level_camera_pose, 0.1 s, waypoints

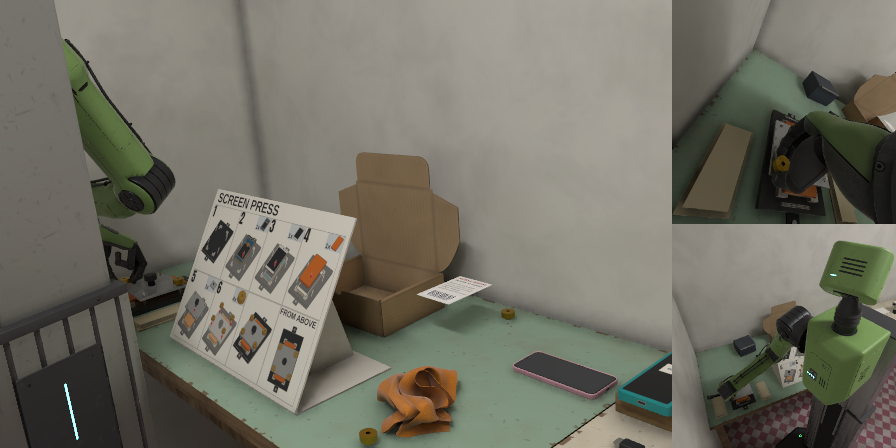R -530 475 1482, -2 100 -2, 93 2 37, 23, tips 15 28 124, 24 66 125, 6 66 125, -10 43 56. Base. Camera 528, -3 26 97, 99 10 0
R367619620498600498593502537023t500500500i500500500m500500500r500500500 B500500500

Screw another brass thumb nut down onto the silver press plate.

R368619620496600495578506562024t500498500r500499504
